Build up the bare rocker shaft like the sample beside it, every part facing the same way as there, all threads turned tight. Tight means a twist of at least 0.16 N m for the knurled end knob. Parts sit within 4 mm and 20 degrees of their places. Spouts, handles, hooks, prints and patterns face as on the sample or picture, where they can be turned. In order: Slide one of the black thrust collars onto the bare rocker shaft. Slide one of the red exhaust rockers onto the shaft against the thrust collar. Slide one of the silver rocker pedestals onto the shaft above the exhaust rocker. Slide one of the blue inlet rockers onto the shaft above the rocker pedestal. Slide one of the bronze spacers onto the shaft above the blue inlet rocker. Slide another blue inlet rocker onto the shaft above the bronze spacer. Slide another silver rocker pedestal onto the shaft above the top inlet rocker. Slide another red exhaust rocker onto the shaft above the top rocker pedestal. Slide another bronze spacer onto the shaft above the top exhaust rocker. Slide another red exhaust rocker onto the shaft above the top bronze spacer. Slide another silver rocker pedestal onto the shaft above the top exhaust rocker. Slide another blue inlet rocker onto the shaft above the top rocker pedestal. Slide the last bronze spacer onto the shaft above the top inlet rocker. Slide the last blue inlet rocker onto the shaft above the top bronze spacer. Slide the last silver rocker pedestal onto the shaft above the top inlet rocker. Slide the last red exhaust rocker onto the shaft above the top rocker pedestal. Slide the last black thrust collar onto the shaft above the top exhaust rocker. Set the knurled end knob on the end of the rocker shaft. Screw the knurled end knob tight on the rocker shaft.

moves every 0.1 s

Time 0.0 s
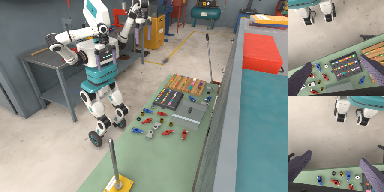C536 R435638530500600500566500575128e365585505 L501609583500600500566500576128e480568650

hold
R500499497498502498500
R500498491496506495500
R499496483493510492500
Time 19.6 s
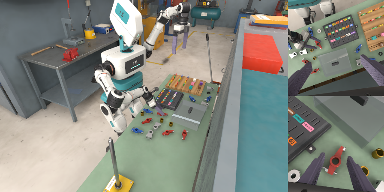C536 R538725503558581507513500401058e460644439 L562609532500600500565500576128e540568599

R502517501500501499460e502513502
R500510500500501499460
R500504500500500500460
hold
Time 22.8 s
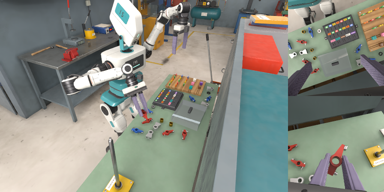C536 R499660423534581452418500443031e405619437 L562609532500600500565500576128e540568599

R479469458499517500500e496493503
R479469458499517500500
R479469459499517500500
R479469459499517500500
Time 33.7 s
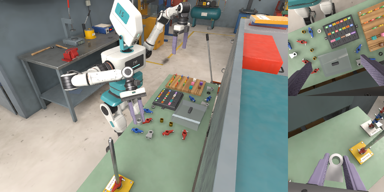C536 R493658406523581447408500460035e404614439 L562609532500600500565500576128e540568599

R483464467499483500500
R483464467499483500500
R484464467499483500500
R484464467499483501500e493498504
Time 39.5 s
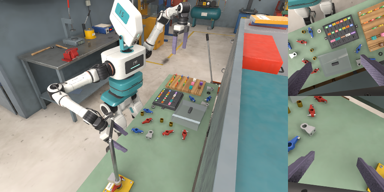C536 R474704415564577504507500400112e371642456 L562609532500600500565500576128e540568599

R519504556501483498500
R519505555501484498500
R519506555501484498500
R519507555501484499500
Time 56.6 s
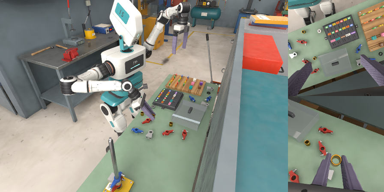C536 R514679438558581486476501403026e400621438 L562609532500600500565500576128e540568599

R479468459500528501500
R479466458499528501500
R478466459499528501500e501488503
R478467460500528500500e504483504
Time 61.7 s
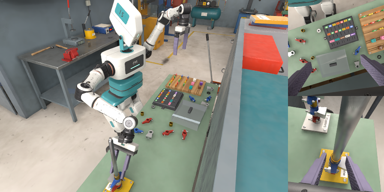C536 R466701361473581448411500545051e420627432 L564612533499600501558500581128e543570600

R514479528500495500540 L523526517502477504500e526517514
R513485527500490500540 L525530518502474505460e530522517
R511493523500484500540 L527531519502473505460e532526518
R509501521500479500540 L527531519501472505500e530528519
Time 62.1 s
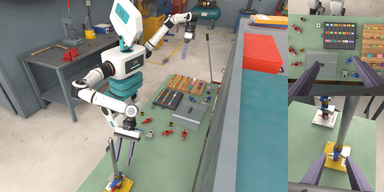C536 R471694372482581444405500531061e414624434 L575625541491600502524500597088e556579607

R508506521501475500540 L527531518501472505500e522525520
R508506521501473500529 L527531518500472505500e518524520
R508506521500472500500 L527531518500472505500e516524521
R509506522500472500500 L528531518499472505500e516527521
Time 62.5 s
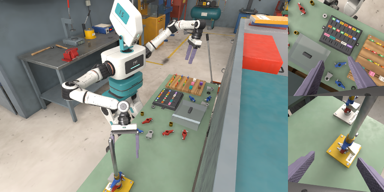C536 R475697382505581441400500492112e399628437 L587638549483599497481500598062e565590615

R509506523500472500500 L528531517498472505500e514528522
R508507523500473500500 L528531516498472504500e510526522
R507507524501473500500 L528531516498472504500e508527522
R507507524501472500500 L529531516497472504500e508531522
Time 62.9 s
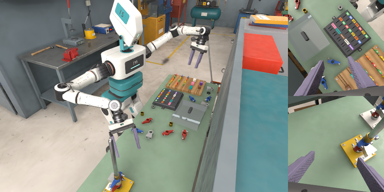C536 R479700392528581448412500452112e387634443 L600652556479597486442500581062e570602625

R508506524500472500500 L530531516496472503500e505531523
R508506525500472500500 L530531517496472503500e503530522
R507506525500472500500 L530531517496472503500e500527521
R506506525500472500500 L531531516496472502500e497525521
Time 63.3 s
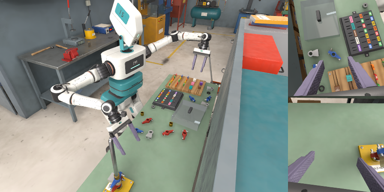C536 R482702403547581464440500420112e379639448 L613666563483594472413499550062e572615634

R506507526500472500500 L531530516495472501500e497526520
R505507526500472500500 L532530517495472501500
R505507526500472500500 L532531518495472500500
R505506526500472500500 L532531517495472499500
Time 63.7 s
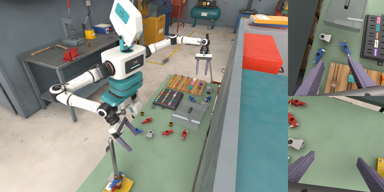C536 R485705414558581487478500403112e376641450 L627679570496592460400500509062e570625642

R504506526500472500500 L532531517495472499500
R503506527500472500500 L533531518494472499500
R503507527500472501500 L533531519494472498500
R503507527500472501500 L533530520495472497500
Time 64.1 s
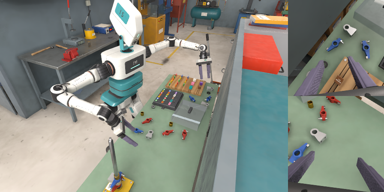C536 R486708425558581511519500402112e380639448 L641693578515588455406500467062e567631648

R502506526500472500500 L533530519496472497500
R501506526500472500500 L533531520496472497500
R501506526500471500500 L533530520496472496500
R501507526500472500500 L531528520497474496500
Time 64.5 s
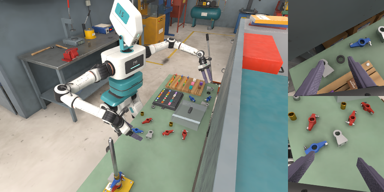C536 R487710437548581534558500419112e388635442 L656706587537584461428500431062e566634649

R501507525500472500500 L527524517497477496500e505506496
R500506524500472500500 L520518513498483497500e504506496
R500506524500473500500 L513512508499488498500e503504497
R499506522500475500500 L507505504
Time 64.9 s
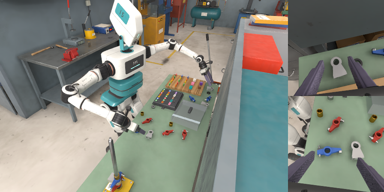C536 R487713448530581551586500449112e400633436 L665714592550581470449500414062e568636647

R499505519500478500500
R499503514500484500500
R499502508500489500500
R500502504
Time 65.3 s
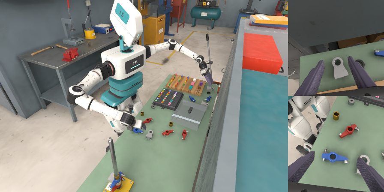C536 R487715454516581557596500473112e409633434 L665715593551581470450500414062e568637646

hold
R500500500500500500500
hold
R500501500 L501502499
R501508505 L504509497
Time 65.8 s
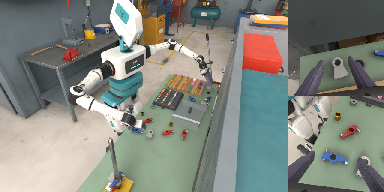C536 R487715454515581557597500475112e410633434 L665715593551581470449500414062e568637646

R502516510 L507517495
R503523511 L507523494
R503525509 L506525494
R501522506 L504522497
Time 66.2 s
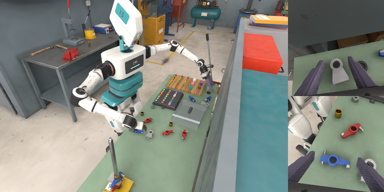C536 R488724459515581557597500475112e412636433 L668724590550581470449500414062e572639640

R500517502500500500460 L502517499500500499460
R500510500500500500460 L501509500500499499460
R500504500500500500460 L500504500500500500460
R500501500
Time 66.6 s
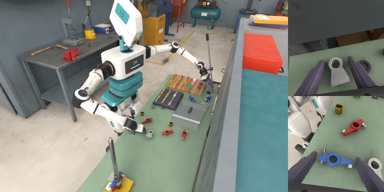C536 R488729459515581557597500475091e414638433 L669729590551581470450500414054e574640638

R500500500500500500460 L500500500500500500460
R500500500500500500490 L500500500500500500465
R500500500500500500490
R500500500500500500490
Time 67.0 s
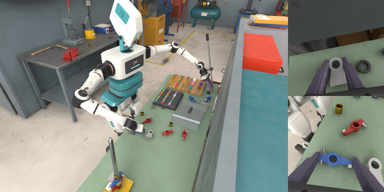C536 R488729459515581557597500475086e414638433 L669729590551581470449500414035e574640638

hold
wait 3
R500490500500501500500 L500490500
R500478498500502500500 L499479499
R499464492500505499500 L496467495500499500500
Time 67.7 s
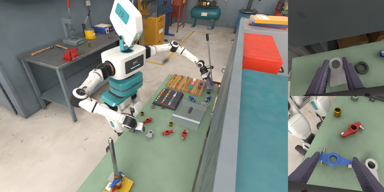C536 R488723459516581557596500472086e412636433 L668723590551581470450500414035e573639639

R497456484500509500500 L492460490
R495454476500514500500 L487457483500498500500
R495456469500518500500 L483457479500497500500
R494457465501520500500e473493511 L480458476500497500500
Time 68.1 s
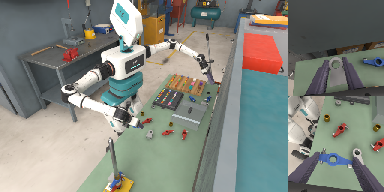C536 R486703447529581551587500451086e399633437 L662705582552581473453501412035e569635645

R494457463501521500500e477496510 L479459475500497500500
R494458463500521500500 L480460475499497501500
R494458464500521500500 L480460474499498501500
R494457463500521500500 L479459474500498500500
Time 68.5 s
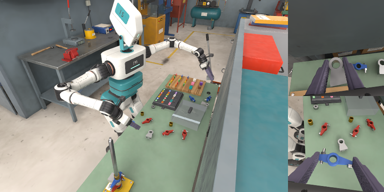C536 R483685431544581540567500426086e389633441 L653687571553581474456500410035e568632646

R493458463500521500500 L480459475500497500500e503485493
R493458463500521500500 L480460475500497500500
R493458462500521500500 L480460474500497500500
R493458462500521500500 L479460474500498501500
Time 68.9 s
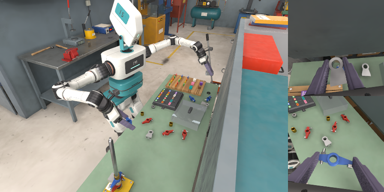C536 R480666414554581524540500408086e386632443 L644669560555580477461500408035e570625642

R493457462499521500500 L479460475500498501500
R492457462499521500500 L480459475500497500500
R492458462500521500500 L480459475500497500500e504474478
R492458462500521500500e508481499 L480459475500497500500
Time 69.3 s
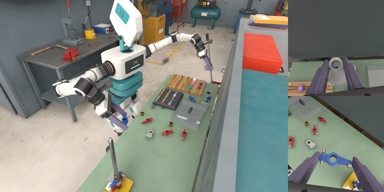C536 R476648398559581506509501400086e389628442 L635651549555581479465500406035e572616633

R491457462499522500500e511478498 L480460475500497500500
R491458461499522500500 L479460475500497500500
R490462459500521500500 L480459475500497500500
R489468455500520500500 L480459474500498500500
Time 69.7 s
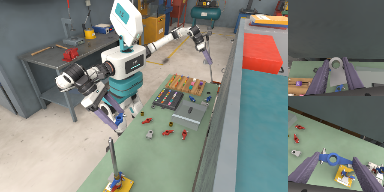C536 R471630380557581487477501403086e396618441 L626634538556581482469500405035e572604622

R487477451499519500500 L480460475500498500500
R487490450499516500500 L481464477500498500500
R488500455499512500500 L484468480500498500500
R492507468499507501500 L489477486500498500500
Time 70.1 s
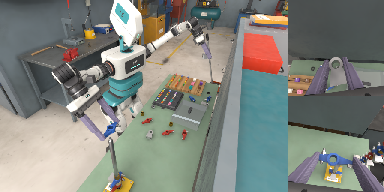C536 R466626361554581476457501410086e408610439 L618619529556581484472500404035e569595609

R496510481499504501500 L493485491
R499507492 L496492496
R499503498
hold
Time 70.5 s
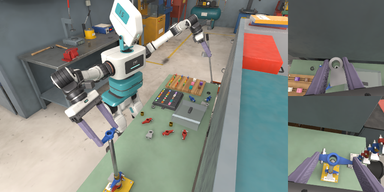C536 R465629358552581474455500411086e410610439 L616616527557581484473500404035e568592606

R500500500
hold
hold
R500507501
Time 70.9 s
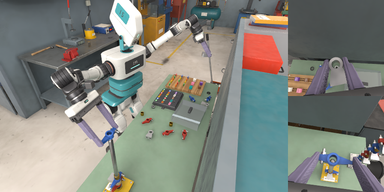C536 R465629357552581474455500411086e411610439 L617616527557581484473500404035e568592606

R500514501
R499518500
R500518500
R500523501
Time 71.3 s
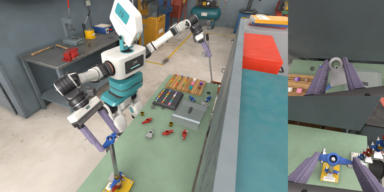C536 R465637358552581474455500411086e405615438 L617616528556581484473500404035e568592606

R500531501
R500540500e481518502
R500546500e481517504
R500548501e483519503
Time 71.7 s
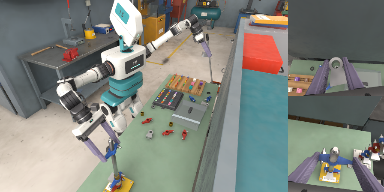C536 R465656358552581473455500411086e398622439 L617616528557581484473500404035e568592606

R500549500
R500549500
R500548501
R500548501
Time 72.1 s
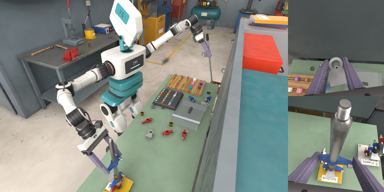C536 R465677358552581474455500411086e393630440 L617616527557581484473500404035e568592606

R500547500
R500542500
R500534501
R499523500
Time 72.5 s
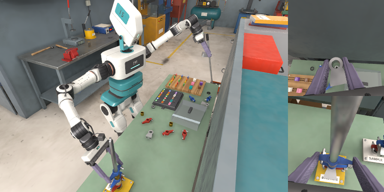C536 R465694358552581474455500411086e392634440 L617616527557581484473500404035e568592606

R500515500500500500524
R500507500
hold
hold
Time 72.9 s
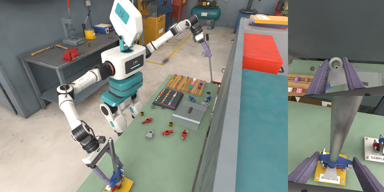C536 R465697358552581474455500411099e392635440 L617616528557581484473500404035e568592606

hold
hold
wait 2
R493494503
R486487507
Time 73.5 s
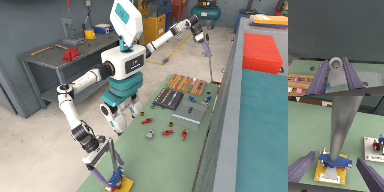C536 R464696358552581474455500411110e391635441 L617616527556581484473500404035e568592606

R480480514
R478477521500498500500
R486477531500495500500
R497480540500492500500
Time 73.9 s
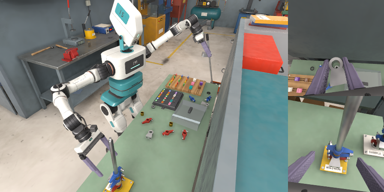C536 R456687367553581475458500409110e380638447 L617616528557581484473500404035e568592606

R506484546501489500500
R512487550501488500500
R515488552501488500500e490510511
R515488552501487500500e491510509
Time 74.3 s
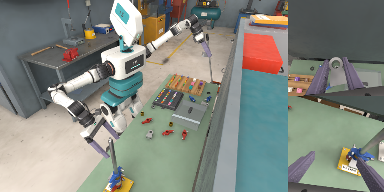C536 R460680388556581483473499404110e373642454 L617616528557581484473500404035e568592606

R515488551501487500500e494509507
R515489552501488500500
R515488552501488500500
R514488551501487500500
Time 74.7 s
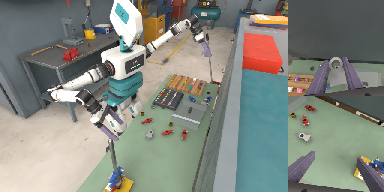C536 R467675410558581494490499400110e370645457 L617616528557581484473500404035e568592606

R513489546501488500500
R511491541501490500500
R508493530501493500500
R505496519501495500500
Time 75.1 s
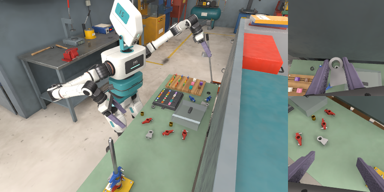C536 R472671427559581502504499400110e370645457 L617616528557581484473500404035e568592606

R503498509
hold
hold
R500500500
hold
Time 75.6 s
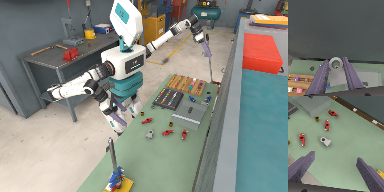C536 R473670430558581504507500400110e370644457 L617616528557581484473500404035e568592606

B500500496
B500500489
B500500482
B500500474
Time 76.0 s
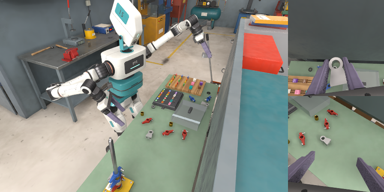C536 R469670429559581502504500400110e367644459 L616616523556581482470500405035e569592603

R499500500 B500500467
L500500499 B500500460
R499500500 B500500453
L499499499 B500500447
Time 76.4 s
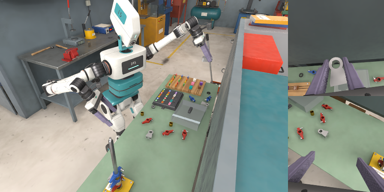C536 R452670429558581495492500400110e355644471 L610616504553581476459500409035e573592589

R499500500 L499499499 B500500441
B500500436
B500500432
B500500428
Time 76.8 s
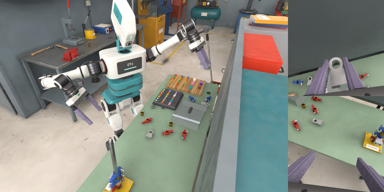C536 R427670432557581484473500404110e339645492 L595616476548581466442500418035e576592566

B500500424
R499500500 B500500421
L499499500 B500500419
B500500418
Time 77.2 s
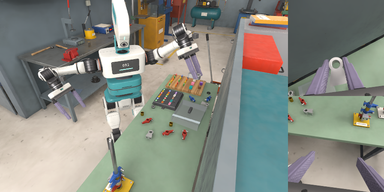C536 R396670443551581471451500413110e326645522 L571616445539581456424500435035e573592538

B500500417
B500500417
B500500418
L500500500 B500500419
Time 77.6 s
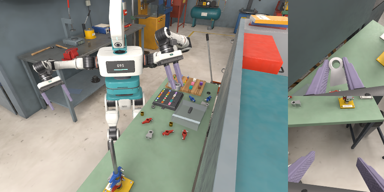C536 R368670462542581459431500428110e320645556 L537616420526581448410500456035e563592509

B500500421
B500500424
B500500428
B500500432
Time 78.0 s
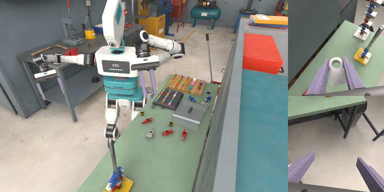C536 R347670485532581450416500446110e322645588 L502616406513581443403500477035e547592486

B500500436
B500500441
B500500447
R501500499 B500500454
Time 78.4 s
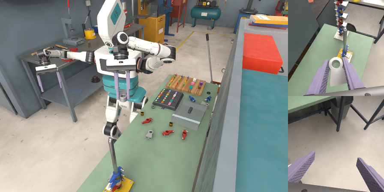C536 R335670507522581446407500462110e329645612 L473616400503581441400500496035e532592471

L501500500 B500500461
B500500467
L501499500 B500500474
L501499501 B500500482
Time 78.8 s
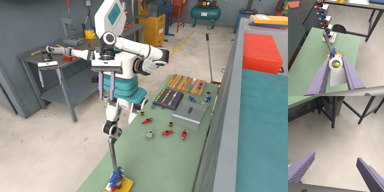C536 R330670519516581444404500472110e334644625 L456616399497581441400500506035e522592463

R500500499 B500500489
L502500500 B501500496
B508500500
B520500501
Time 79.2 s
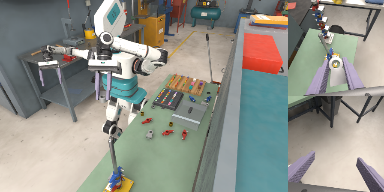C536 R328670521515581443403500474110e335644626 L453616399495581441400500508035e520592461

B532500500
B543500500
B552500501
B559500501
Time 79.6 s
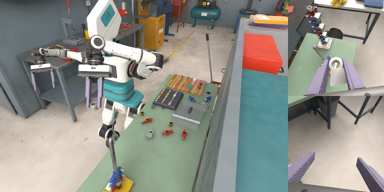C536 R320670505515581443404500474110e326644610 L445616383495581441400500508035e512592446

B562500501
B564500500
B563500500
B559500501
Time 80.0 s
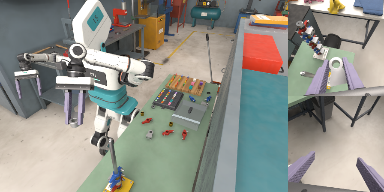C536 R306670480516581443404500474110e313644586 L431616359496581441400500508035e499592422

B553500501
B546500500
B536500500
B524500500
